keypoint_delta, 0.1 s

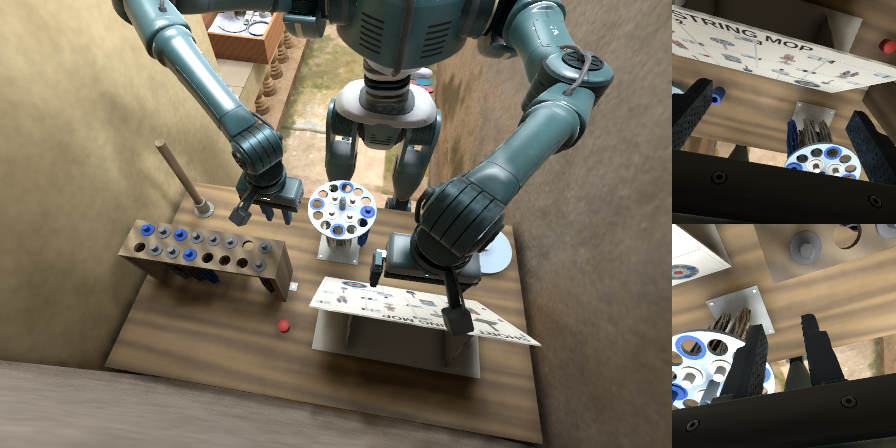R -112 566 332, 1 100 2, -98 1 22, 29. L 128 468 153, 1 100 0, -99 1 14, 110. Base. Camera 841, 1 87 49, 100 -2 0

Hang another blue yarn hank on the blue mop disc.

R449507486498500495500500504 L500500500 B500500500
